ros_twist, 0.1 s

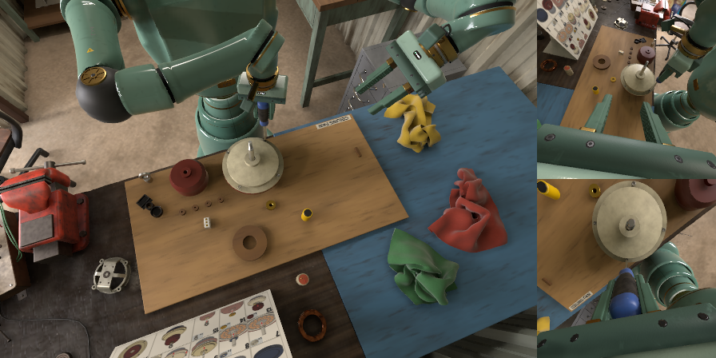R 364 54 215, 1 0 -100, -45 -89 -1, 29. L 501 237 359, -1 -71 -70, -100 1 0, 45. Base. Camera 770 -78 801, -36 13 -93, 34 94 0

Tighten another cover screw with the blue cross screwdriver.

right_twist: {linear: {x: -0.009, y: -0.001, z: 0.000}, angular: {x: 0.00, y: -0.02, z: -1.99}}
right_gripper: {position: 0.019}
left_twist: {linear: {x: 0.000, y: 0.000, z: 0.000}, angular: {x: 0.00, y: 0.00, z: 0.00}}
left_gripper: {position: 0.045}
cmd_vel: {linear: {x: 0.000, y: 0.000}, angular: {z: 0.00}}
